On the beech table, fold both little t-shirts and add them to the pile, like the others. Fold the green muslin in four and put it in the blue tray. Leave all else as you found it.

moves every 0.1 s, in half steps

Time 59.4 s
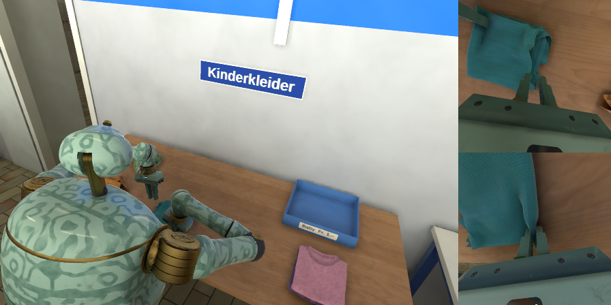C530 R455714438481597513587523456009e529676398 L426697474511598482409517539022e350656479

L553498490506502509500
L575496486510504514500
L578496486511504515500
L572496484513504514500
L569498485513504514500e593484492
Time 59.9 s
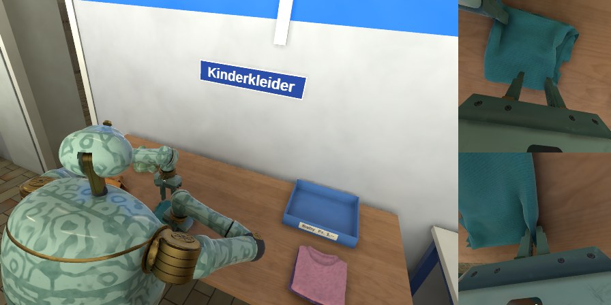C530 R455714438481597512587523456009e529676398 L445696471497600491410501543042e373650481

L566498485511504512500
L561498486509504511500
L556502485509504511500
L555508484511502512500
R501508498 L553516483511502512500
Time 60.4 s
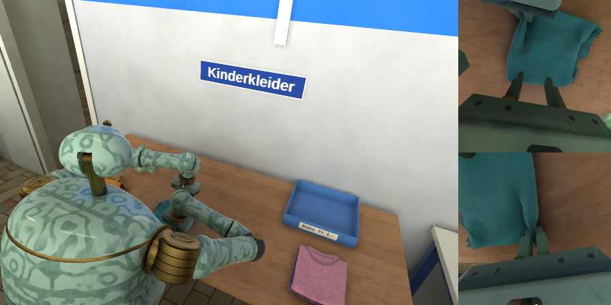C530 R455714438481597513587523456009e529676398 L461697467485599500412486545042e396646476

L552524485509502511500
L542528488509502508500
L531530490507502505500
L522534493505502503500
L511538495
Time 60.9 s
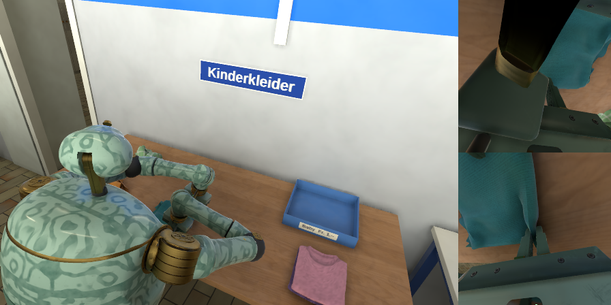C530 R455714438481597513587523456009e529676398 L471706464477597506414477546042e411648467

L504538498
L502536501
L502530501
L501524498
L500516500
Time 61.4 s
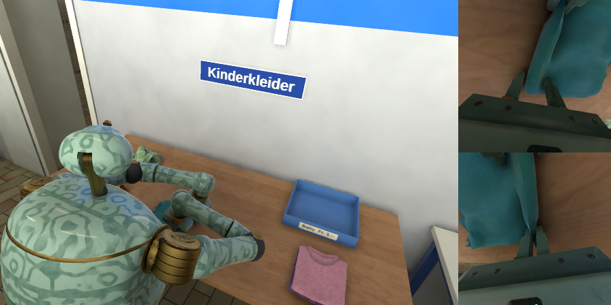C530 R455714438481597513587523456009e529676398 L471713464478597506414477546041e411654465

hold
hold
L493506503500500500492
L488506506
L485506507500500500492
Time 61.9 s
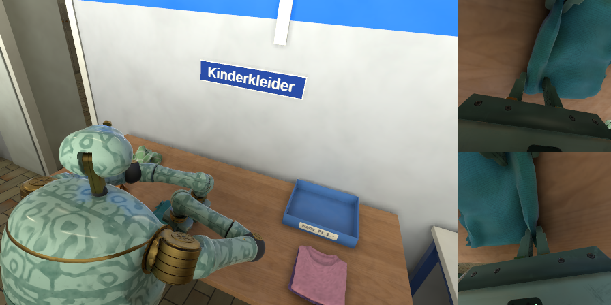C530 R455714437481597513587523456009e529676398 L470714465478597507414478546028e410655466

L487506508
L491506506499500502492
hold
L497506501500500500492
hold
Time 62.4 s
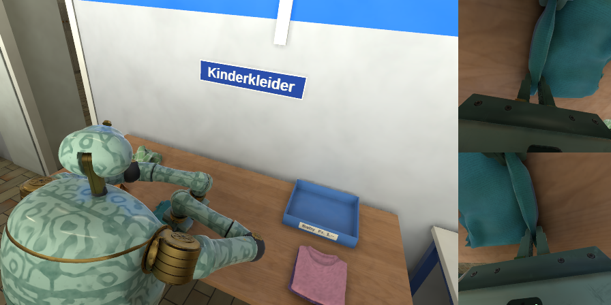C530 R455714438481597513587523456009e529676398 L468714466478597507414477546015e409655467

L500508500498500499493
hold
L498508499498500499496
hold
hold
hold
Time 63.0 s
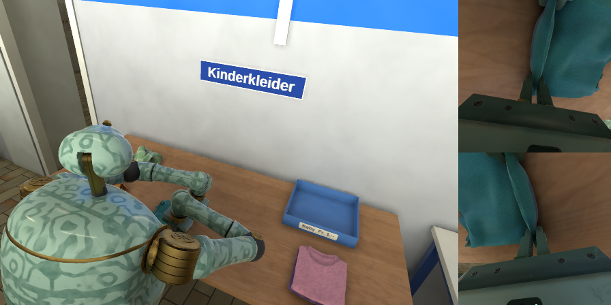C530 R455714437481597513587523456009e529676398 L468713466478597507414478546010e408655467

R500490500499494497500 L497490501499494497496
R497470501500490493500 L494472501499488494500
R493458503498492492497 L491460503497492493500
R491452503496498492497e490452542 L491452503496496492500
R488446504496500492500e484444547 L487446505496498492497
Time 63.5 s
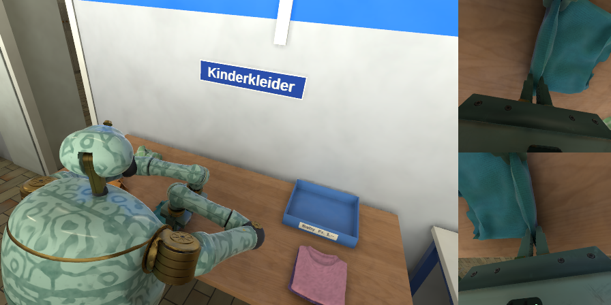C530 R454705438485598511590518460008e528668405 L467706466483598504410483541008e404650471

R484438506496500492500e481432552 L483438507496500492497
R477430508495498489500e474420555 L476430510496498492497
R472422512495498489500e464410555 L471422514494496491500
R471418514495496489500e461406549 L467418516495496489500
R471420514495496489500e460406540 L467418516495496489500
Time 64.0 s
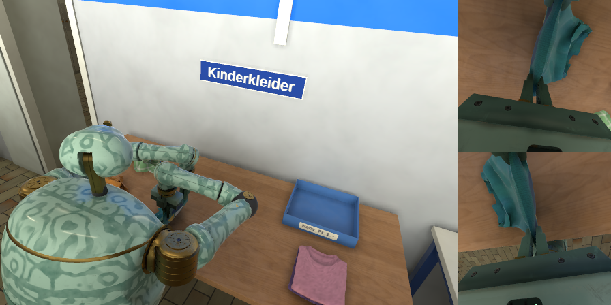C530 R449688441493600507591509461008e520646419 L461689469491600501409491540008e393639477

R474422513495496489500e460412530 L470420516494496491500
R478428511496496492500e462424520 L473426515496496492500
R483438510496494495500e473440511 L479438512496494495500
R492450509498494496500e482454505 L486450510498492496500
R503460507499492497500e493470500 L493460510501490498500
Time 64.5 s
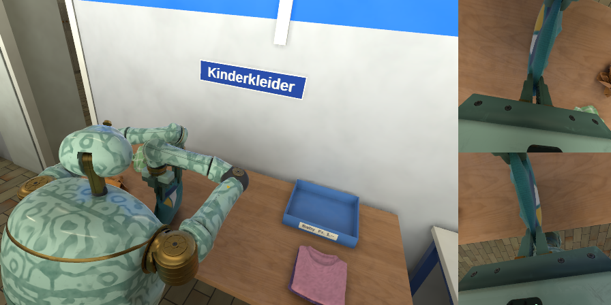C530 R443668444501600503594500465007e512627424 L454668473499600497406500535008e384628480

R509466504501488498500 L496466509502488501500
R515472506503482499500 L499470512502484501500
R522474510504478498500 L500472517503480499500
R526474515504476498500 L500474522504474498500
R529476518503472495500 L498476523505470496500
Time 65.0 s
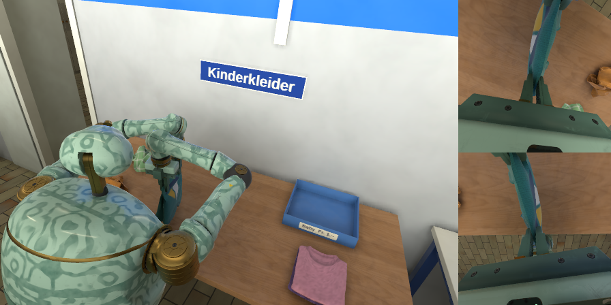C530 R448660447501600506598500482007e514624422 L453660477500600499402500518008e383621479

R534478518505468493500 L498478523505468496500
R536478522506466495500e519494486 L500480524505466496497
R539482525506466495500e520492485 L502480526506466495500
R538484526505466493500e520492485 L501482523505466493500
R538484529505466493500e516494487 L500484524505466493500
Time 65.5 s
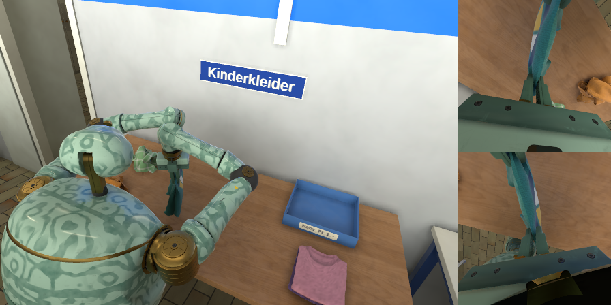C530 R457655454503599511599496513007e519622419 L454655484504600504401504487008e381616478

R537486531505466493500e515498489 L500488524506466495500
R536490529505468493500e514500490 L502490521506468495500
R533492530505470493500e510500492 L502492521505470493500
R530492530505472493500 L502494521505470493500
R527494531505474493500 L502494518505472493500
